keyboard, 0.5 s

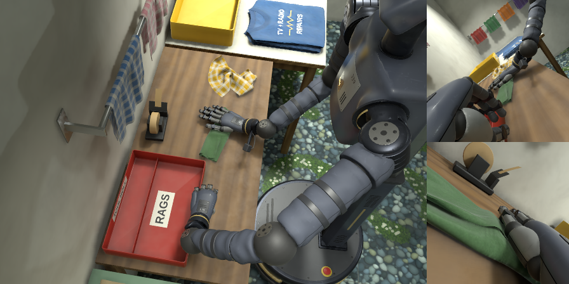R 64 1362 935, -43 88 21, -78 -47 41, 29, tips 54 104 74, 27 144 97, 4 153 102, -18 145 98, -40 123 85. L 34 1228 573, 10 87 49, -17 50 -85, 10, tips 15 -35 125, 21 -60 125, 4 -60 125, -13 -60 122, -28 -62 109. Base. Camera 2099, 3 84 54, 100 -3 0

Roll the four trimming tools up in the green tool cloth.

R> a7 r1 w3 thumb 1 0 1
